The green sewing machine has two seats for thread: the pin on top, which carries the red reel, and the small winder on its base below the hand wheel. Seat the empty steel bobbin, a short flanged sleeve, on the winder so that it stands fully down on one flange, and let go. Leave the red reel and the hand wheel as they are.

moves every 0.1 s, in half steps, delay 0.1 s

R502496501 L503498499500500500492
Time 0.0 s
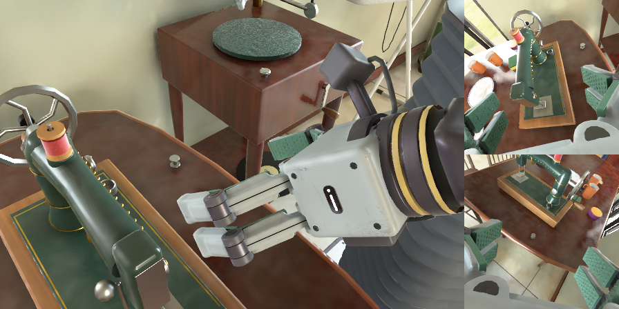C543 R488566431468567433408496540112e586472500 L502564306436564542564514575112e620549227

L506502516501498498500
L511508543500494496486
L511512556498492495500
R504498502 L512512554498492495500e455508507
L511512552500492496500e459552527
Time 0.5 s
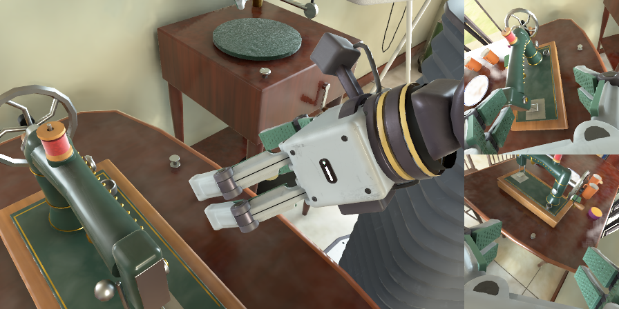C543 R488566431468567433408497540112e586472500 L504567316437567538561512579097e613547227

L510514553500492496492e458568538
L509518560501492494500e449570547
L508518572502490492500e438572557
R502498501 L506522580500488491493
L502526589500488491500
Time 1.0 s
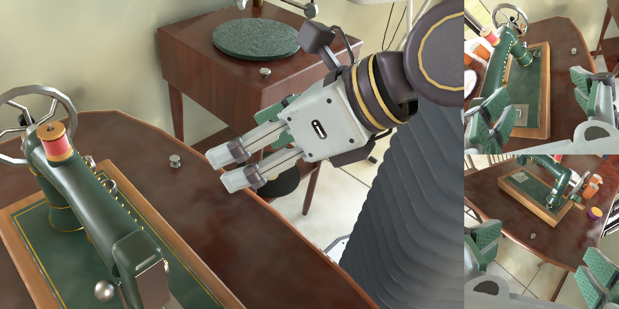C543 R488566431468567433408497540112e586472500 L505573334438571532554509584083e598566240

L500530595500486491492
L496534598498486490500
L493536600499486488492
L489538599501484489500e434530599
L485540597501484489493e424498577
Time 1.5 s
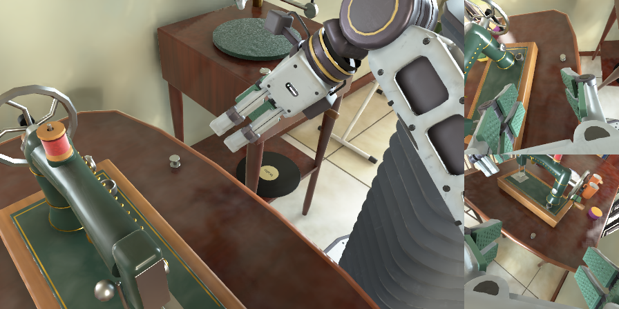C543 R488566432468567433408497540112e586472500 L503583361442578523542505590067e580580267

L479544592501486489500e416472562
L473548587501486489493e417462558
L466552581501486489500e423458561
L462556577501486489492e426452563
L455562567501486489500e434450560
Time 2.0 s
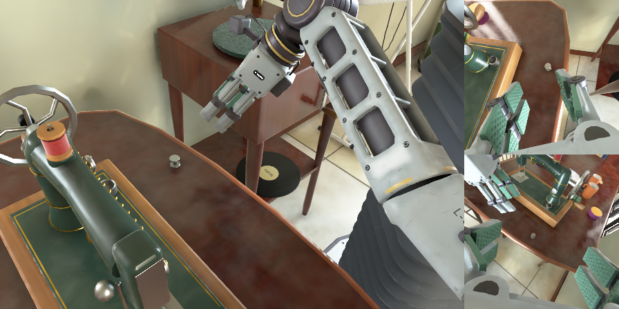C543 R488566432468567433408497540112e586472500 L495597386447584514530503595045e558571284

L450568554501486487493e445454560
L444574535503484488500e467476560
L442578519502486490500e482486553
L450572499502488490500e485484537
L458556485502490492500e492490523
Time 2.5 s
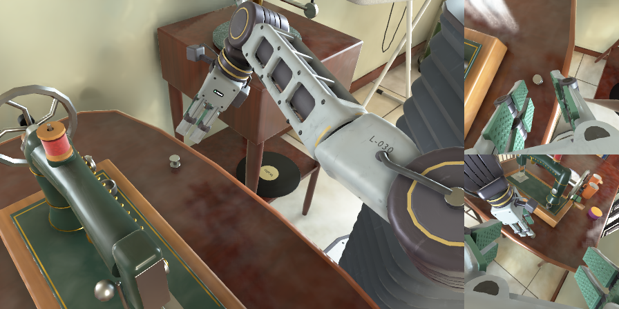C543 R488566432468567433408497540112e586472500 L480617395454588506517502599038e549563299

L472542480503492495500
L482526483504494497500
L493512488
L499502493501500498500
L502498496
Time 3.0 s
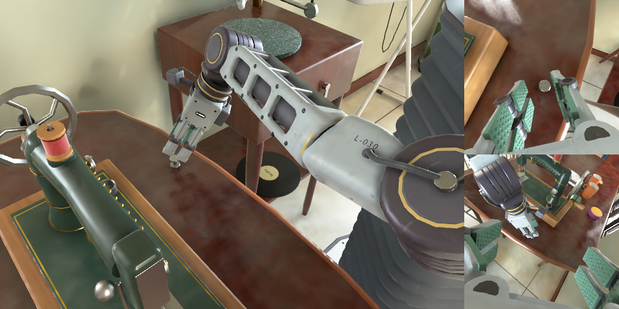C543 R488566432468567433408497540112e587472500 L475624392457590505513500599038e549563301

hold
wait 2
L504496497
L504494495
hold
hold
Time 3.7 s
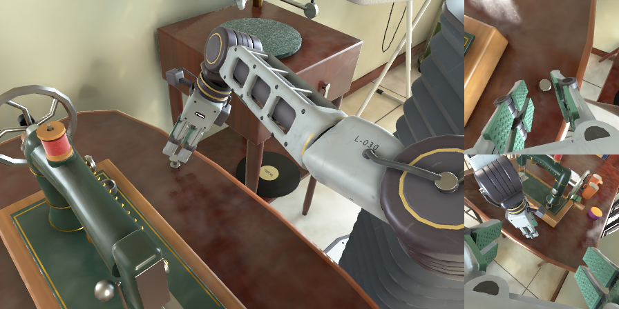C543 R488566432468567433408497540112e586472500 L475624392457590505513500599038e549563300

hold
L503510504
L504524506
L505534504
L502536501
L503530499
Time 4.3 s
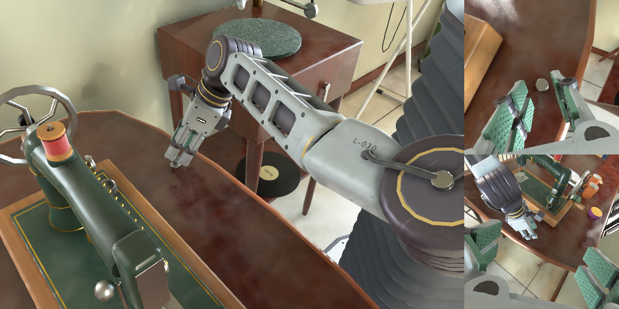C543 R488566432468567433408497540112e586472500 L476630393457590505513500599038e550566303

L502518496
L503508499
L503504499
hold
hold
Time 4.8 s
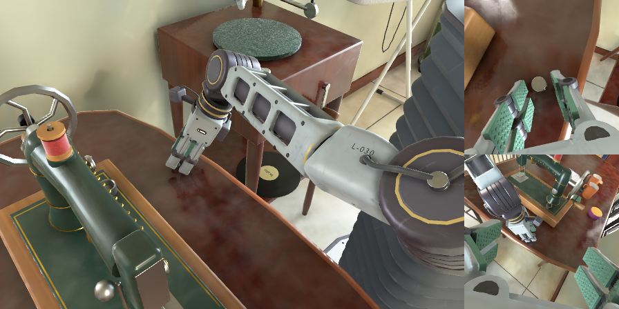C543 R488566432468567433408497540112e586472500 L476635394457590505513500599038e551566303

L502498496500500500476
hold
hold
hold
hold
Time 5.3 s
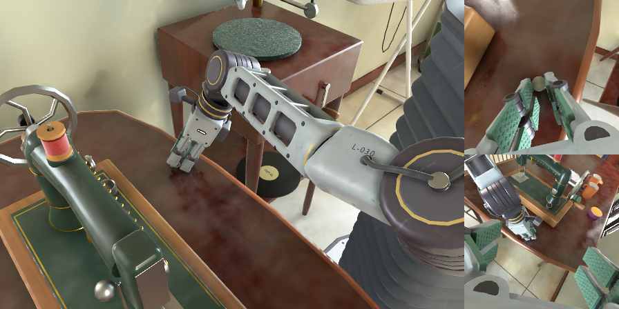C543 R488566432468567433408497540112e586472500 L476635393457590505513500599020e551566303

hold
L501498498500500500493
L501498498500500500504
hold
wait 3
L502480496
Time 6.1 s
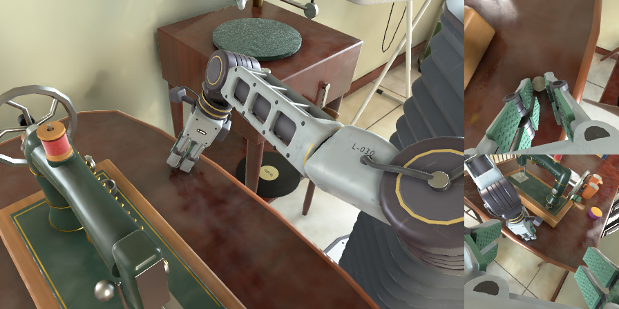C543 R488566432468567433408497540112e586472500 L476635393457590505513500599020e551566303

L502462496501498503500
L500448496499488506500e486478498
L497444492498478510500e477464502
L493438486498472514500e471452502
L491438478497470516500e469446501
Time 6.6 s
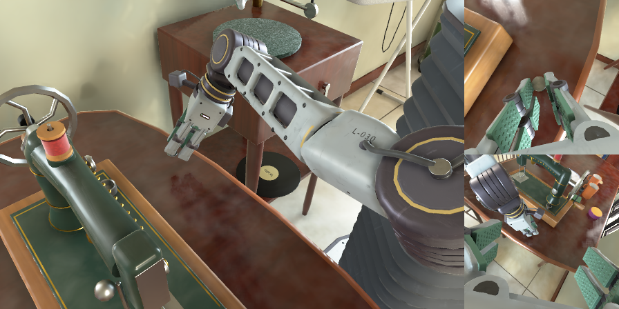C543 R488566432468567433408497540112e586472500 L475622392450586498499502600020e546559301

L488444465497470516500e472450498
L483452457498470514500e478454496
L480464449498470514500e480454495
L476474442497468516500e481452498
L473488439497468516500e486464502
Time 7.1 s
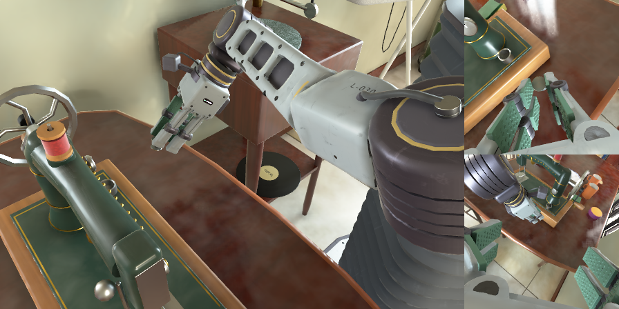C543 R488566432468567433408497540112e587472500 L470612381441579482473502596020e541549299

L472496443498470514500e490472506
L474502452498478510500e494486508
L476506462498486508500e498498508
L482510472498492504500
L486506482
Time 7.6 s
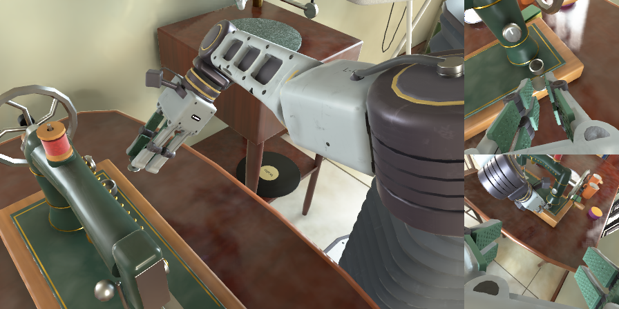C543 R488566432468567433408497540112e587472500 L462613368439572467453500588020e539542299

L494504493
hold
L501496498
hold
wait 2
L487498490
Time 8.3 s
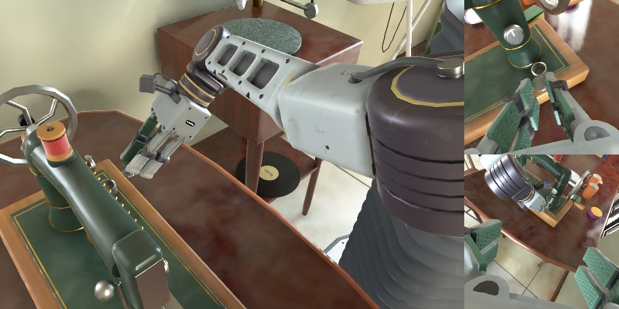C543 R488566432468567433408497540112e586472500 L461614367439572467453501588020e539543299

L473498483
L462500478
L462502478
L474502481
L487502490
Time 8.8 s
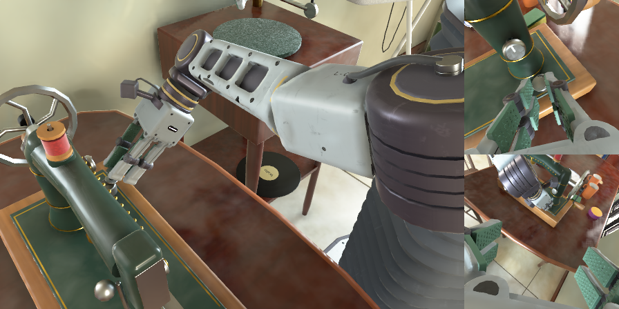C543 R488566432468567433408497540112e586472500 L452615363439572467453501588020e539543300

L496500494
hold
hold
L504498500
L506502501
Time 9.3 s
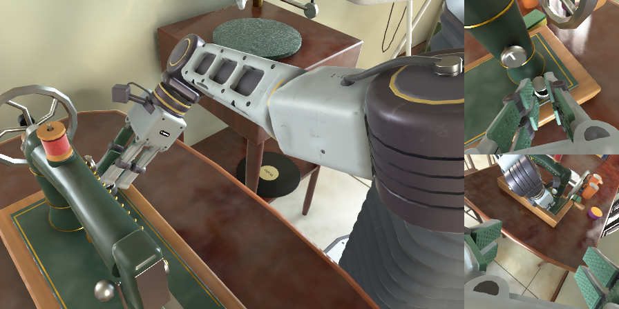C543 R488566432468567433408497540112e587472501 L451616362439572467453500588020e539543300

L508504502
L508504502
L506502501
L504502500
L503502499506500492500
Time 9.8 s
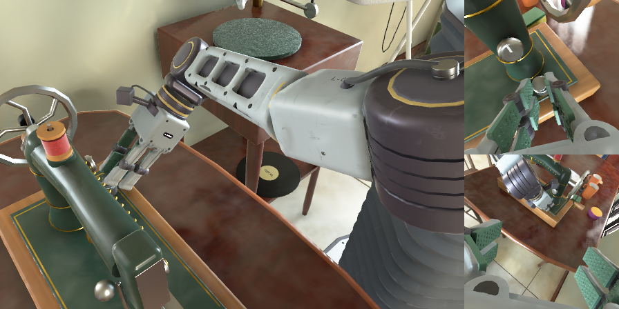C543 R488566432468567433408497540112e586472500 L452618363439572467453500588020e539544300

L499502497511500481500
L496500494515500474500
L496500494515500472500
L496498494514500476500
L496498494512500479500
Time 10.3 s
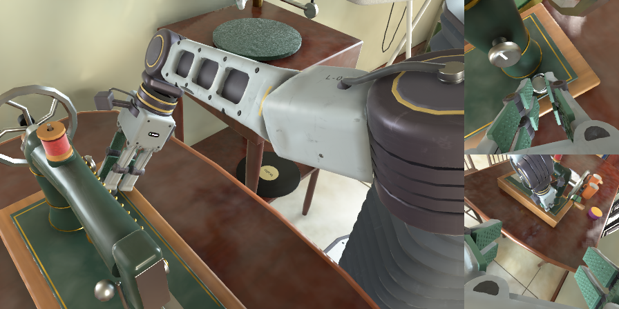C543 R488566432468567433408497540112e587472501 L451619363456587477453500588020e539543300

L498498495508500488500
hold
L502500496
hold
hold
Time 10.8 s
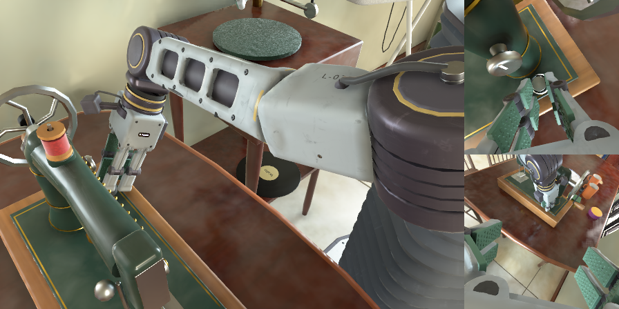C543 R488566432468567433408497540112e587472501 L451619362461590480453500588020e539543300

L502500496500500500510
L502498496
hold
L503496499
L503496499500500500515
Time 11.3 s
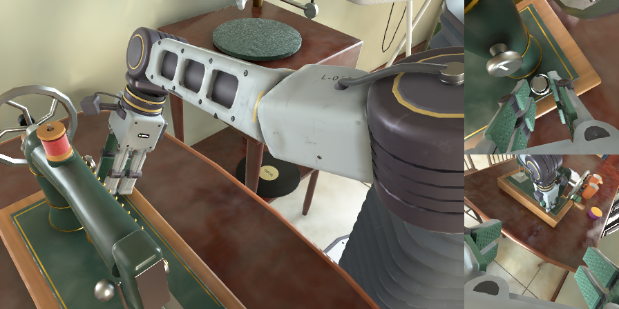C543 R488566432468567433408497540112e586472500 L451619362461590480453500588030e539543300

L503494499
L506486501500500500524
L517474506
L532458513498500504516
L545444521495500511500
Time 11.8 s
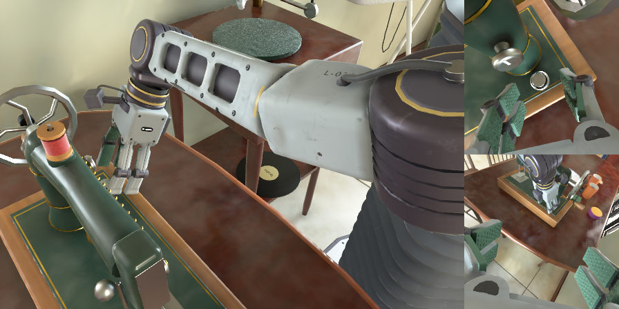C543 R488566432468567433408497540112e587472501 L454614364460589479453500588070e539541298

L555440528493500514500
L558448527491500514500
L550458526492498512500
L537468520494498508500
L524480511496500505500
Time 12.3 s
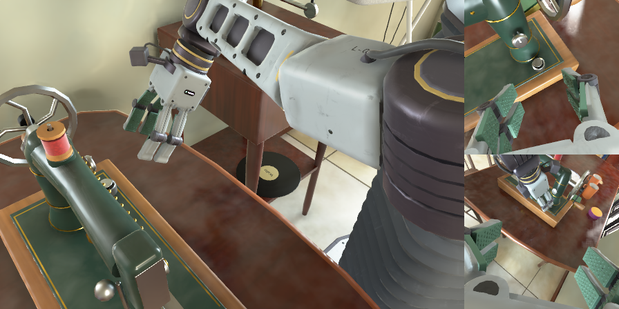C543 R488566432468567433408497540112e586472501 L467602371450583474453500588069e538538295

L512492503
hold
hold
hold
hold
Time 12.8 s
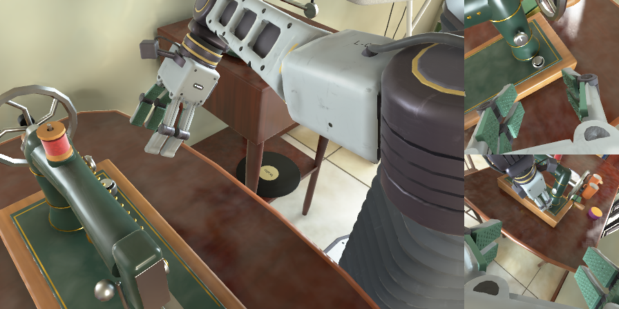C543 R488566432468567433408497540112e586472500 L468601371449582473453500588070e538537295

hold
hold
hold
hold
hold
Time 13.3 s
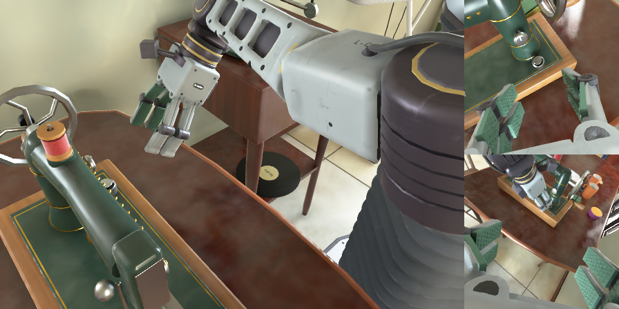C543 R488566432468567433408497540112e586472500 L468601371450582473453500588070e538537295

done
